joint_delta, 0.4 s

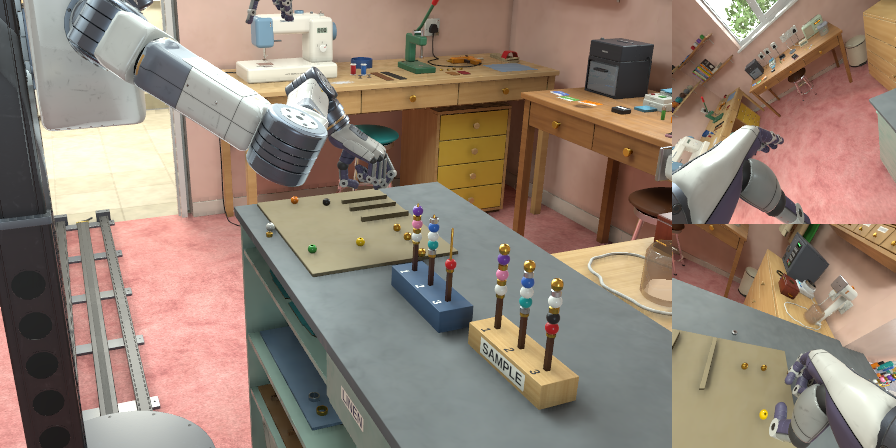R joints 55 44 -72 117 27 -98 95, 520 -197 115, 1 0 -100, 86 -52 0, 15, tips 17 26 107, 17 68 108, 7 44 74, -10 41 66, -21 39 60. L joints 80 74 -51 117 69 -96 52, 500 375 385, 0 0 -100, -96 -29 0, 96, tips 15 12 123, 21 -106 124, 4 -106 125, -13 -107 122, -28 -104 102. Torso joints 760. Base. Camera -22 -1452 591, 33 87 -37, 93 -36 0

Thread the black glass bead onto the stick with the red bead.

R504309452395457413591499t500500500i500500500m500500499l500500499 L500500500500501500500500 B500500500
